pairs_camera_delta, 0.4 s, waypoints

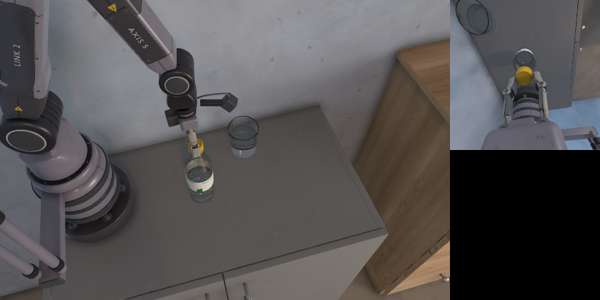R -67 -15 782, 6 57 82, 29 78 -56, 31. Camera 853, -6 -57 -82

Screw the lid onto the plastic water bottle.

position x=-1 y=+4 z=+5 rotation rx=+2.4 ry=+25.9 rz=+37.7 grip=-31
